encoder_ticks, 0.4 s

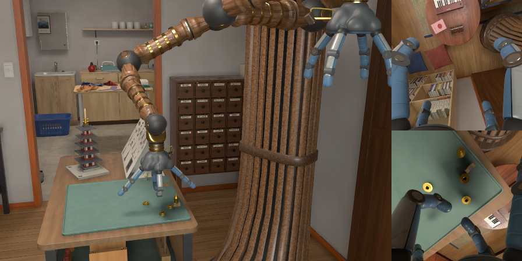R joints 39 66 -123 98 58 -64 16, 543 -122 91, -1 -1 -100, 52 85 -1, 34, tips 0 -27 163, 146 0 158, 0 27 163, -143 0 160. L joints -15 89 73 118 -97 -105 -13, 473 564 606, 0 0 -100, 0 -100 0, 195, tips 0 110 179, 110 0 179, 0 -110 179, -110 0 179. Torso joints 599. Base. Camera 1467 984 721, -69 -67 -25, -70 72 1
2489,2798,644,3165,2713,1319,2227,34,0,-27,163,146,0,158,0,27,163,-143,0,160,1872,3056,2884,3387,949,854,1900,195,0,110,179,110,0,179,0,-110,179,-110,0,179,599,0,0,2048

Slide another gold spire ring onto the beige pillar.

2444,2767,653,3118,2699,1327,2228,35,0,-27,163,146,0,158,0,27,163,-147,0,157,1872,3055,2885,3388,950,854,1901,195,0,110,179,110,0,179,0,-110,179,-110,0,179,601,0,0,2048
